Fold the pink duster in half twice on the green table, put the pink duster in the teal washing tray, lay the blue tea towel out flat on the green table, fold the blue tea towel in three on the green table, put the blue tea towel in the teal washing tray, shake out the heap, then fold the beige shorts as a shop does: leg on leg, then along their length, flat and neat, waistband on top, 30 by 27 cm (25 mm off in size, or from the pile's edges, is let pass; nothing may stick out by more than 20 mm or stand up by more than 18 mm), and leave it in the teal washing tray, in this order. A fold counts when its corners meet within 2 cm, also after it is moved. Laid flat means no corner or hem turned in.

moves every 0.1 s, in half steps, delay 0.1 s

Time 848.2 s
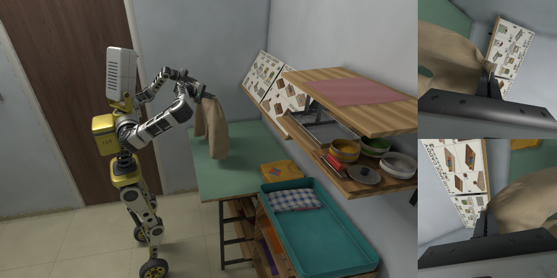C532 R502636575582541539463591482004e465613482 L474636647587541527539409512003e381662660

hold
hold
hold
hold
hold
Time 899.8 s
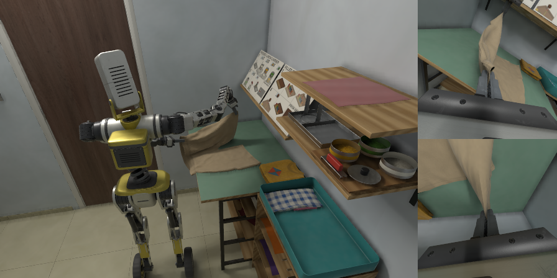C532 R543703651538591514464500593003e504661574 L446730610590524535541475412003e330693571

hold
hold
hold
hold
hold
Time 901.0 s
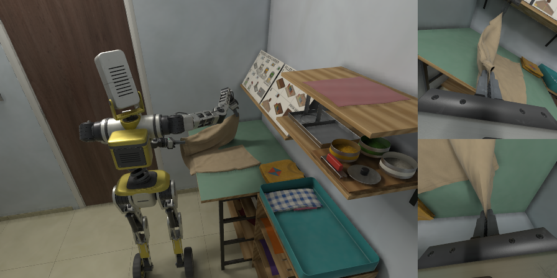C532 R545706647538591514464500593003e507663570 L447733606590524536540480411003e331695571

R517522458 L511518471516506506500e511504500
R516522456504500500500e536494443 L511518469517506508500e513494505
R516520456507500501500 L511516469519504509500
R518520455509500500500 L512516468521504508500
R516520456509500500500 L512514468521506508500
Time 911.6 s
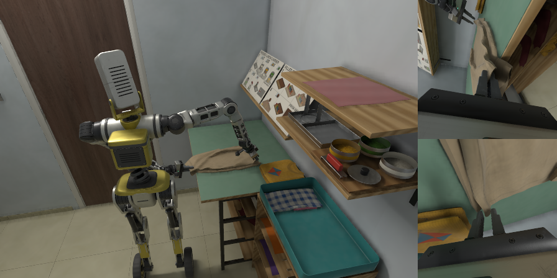C532 R571751577544584532464483592018e520639549 L462760566589525538479597485003e353707558

R487486525484498503500
R490492517488500503500
R495498509 L500500500502500499500
hold
R501500502
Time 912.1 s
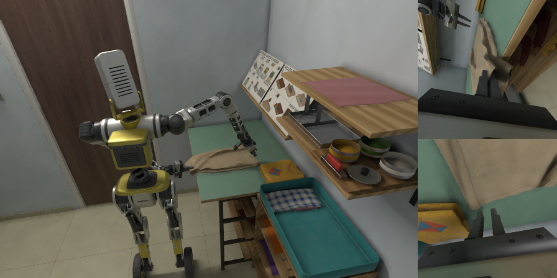C532 R568748581542588521464495593018e514635559 L462760566589524538480597486003e353707558

hold
R500500500500500500503
R499500498498494501500
R497500499496488502504
R497500499496482502500
R497500499494478502506
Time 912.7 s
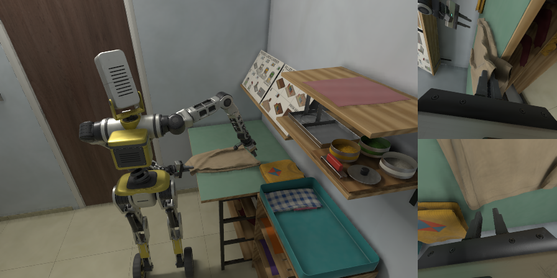C532 R567748581540589522460496591025e515634557 L462760566589524538480597486003e353707558

R497502497495472504500
R495502498495470504506
R494504496493470503500
R497502497493470503506
R495504498493470503500
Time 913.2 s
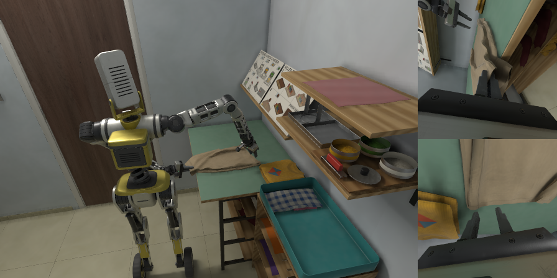C532 R566748581532591526438499578037e521635544 L462760566589524538480597486003e353707558

R493504499493468505506
R495502498493468505500
R493504499493468505506
R493504499493470503500
R493504499494470502506
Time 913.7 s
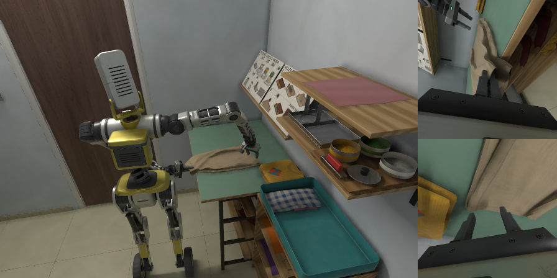C532 R565749580519594528418500557055e524640532 L462760566589524538480597486003e353707558

R494504496494468502500
R494502496493468505506
R494504496493468503500
R494504496494468501507
R493506494496468500500
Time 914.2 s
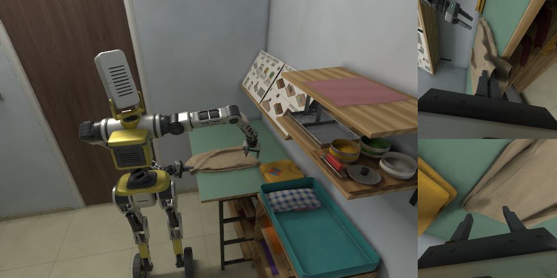C532 R563750579508596526405500530067e525644530 L462760566589524538480597486003e353707558

R494504496496468500506
R494506496496470500500
R494508496496470500507
R491510495496468500500
R493510494496468500506
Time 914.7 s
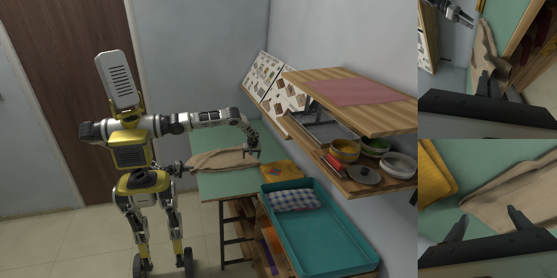C532 R561752578501597523400501500087e525646530 L462760566589524538480597486003e353707558

R495512493496468500500
R495514493496468500506
R496516491496472500500
R500520489496476500500
R503524486496482500500
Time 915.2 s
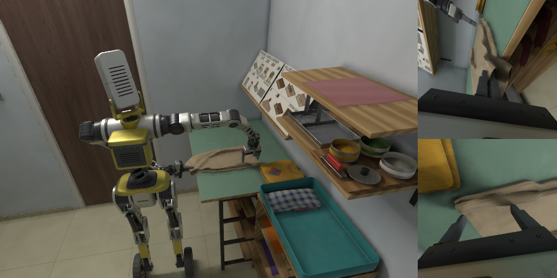C532 R560755576495598518404500471099e525650531 L462760566589524538480597486003e353707558

R506526484
R505524482
R506518484
R505510491
R503504497
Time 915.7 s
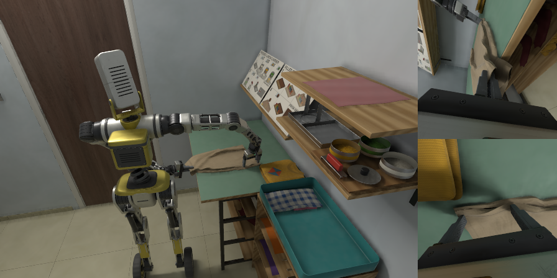C532 R561761572494599516407500463099e525655533 L462760566589524538480597486003e353707558

hold
hold
hold
R501488497
R501472497
R496462511503502501500
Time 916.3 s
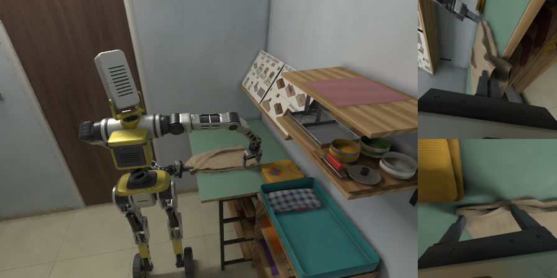C532 R561760571494599516407500463099e525654532 L462760566589524538480597486003e353707558

R488460527
R478468544503500501500
R473478558
R471488563503500501500
R470494566503500503500
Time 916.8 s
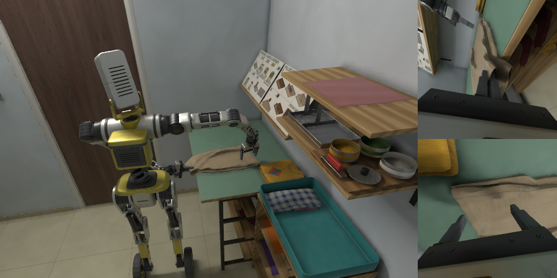C532 R556752582493598518407500464099e525649531 L462760566589524538480597486003e353707558

R468498566
R471500565
R473504559
R478506551
R482506538
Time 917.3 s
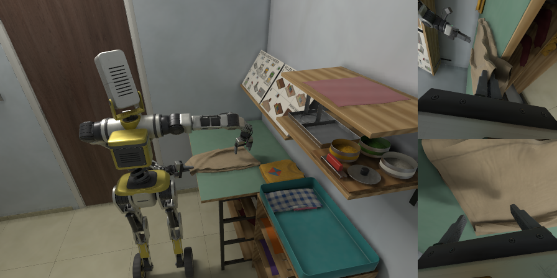C532 R548752599492598519407500464099e524656535 L462760566589524538480597486003e353707558

R488506527
R494504516
hold
hold
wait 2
R496504502499496498500
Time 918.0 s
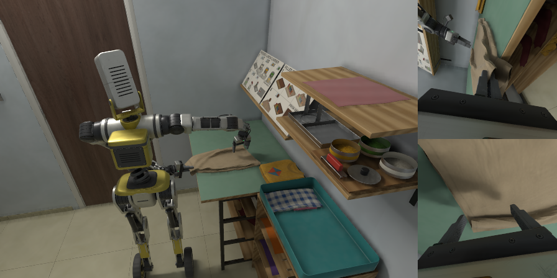C532 R546753604492598519407500464099e523661538 L462760566589524538480597486003e353707558

R493508503499492498500
R490512507497488499500
R489514509497484499500
R488514512497480499500
R487514515497480499500
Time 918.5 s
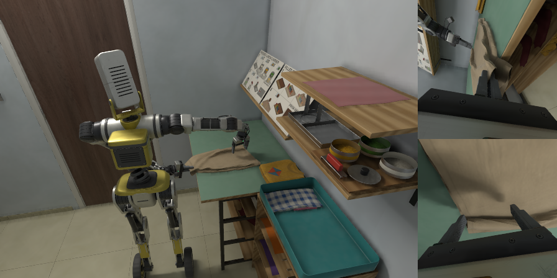C532 R544755605492598517410500456099e522664540 L462760566589524538480597486003e353707558

R486510517497486499500
R487506521499490498500
R490504522
R491502524
R490502522
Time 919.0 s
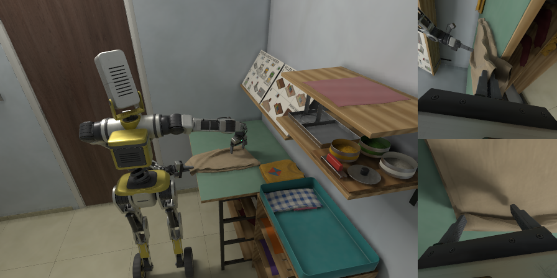C532 R541757610491598515417500445099e520669545 L462760566589524538480597486003e353707558

R491502524
R491504524500502500500
R491506524501504502500
R492510521501506502500
R492512521503506501500
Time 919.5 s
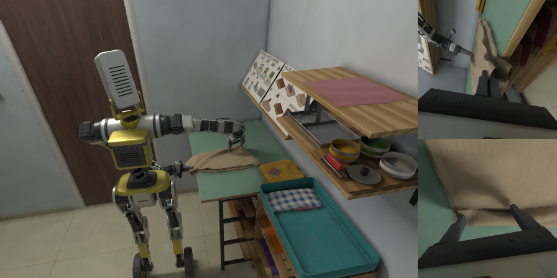C532 R538758617490598515416500446099e517672549 L462760566589524538480597486003e353707558

R492510521503508501500
R492508523503508501500
R493506525503508501500
R493504525503508501500
R492502523503508501500
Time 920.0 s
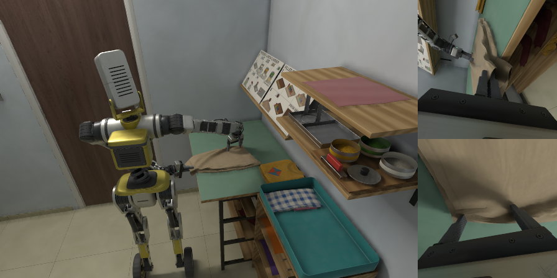C532 R536761623490598518412500452099e513676554 L462760566589524538480597486003e353707558

R494500520503506501500
R496500515503504501500
R496500511
R499500507502502499500
R499500503
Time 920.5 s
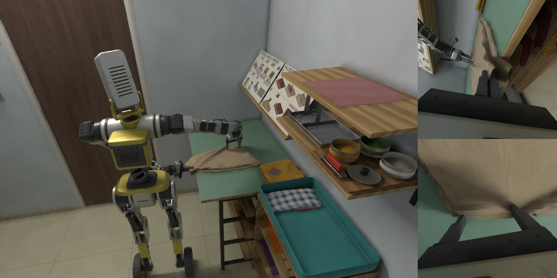C532 R534761627490597520410500457099e511678558 L462760566589524539480597486003e353707558

hold
hold
hold
L500500500500500500517
hold
hold
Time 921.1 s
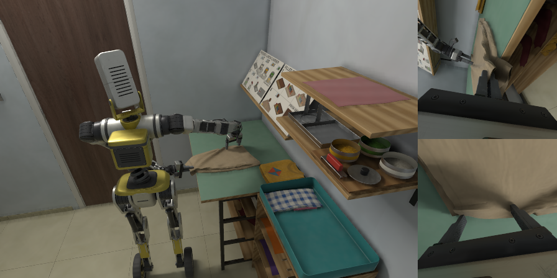C532 R534761628491597521410500457099e511678557 L462760566589524538480597486014e353707558

hold
hold
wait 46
R500496500
R500492500498502501500
R500486500
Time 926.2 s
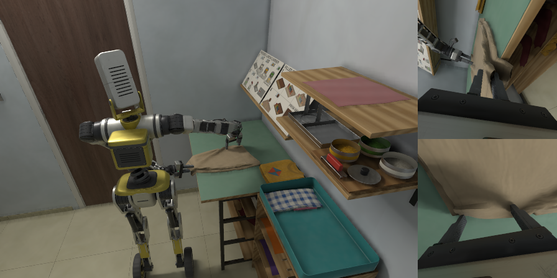C532 R534761628491597520410500457099e511677557 L462760566589524539480597486020e353707558

R500482500499504498500
R504482494499506498500 L499500498496500500500
R506488489497506499500 L497500499489500500500
R508494483 L494500501487498501500
R509500481500504500500e513486485 L489500500485498500500
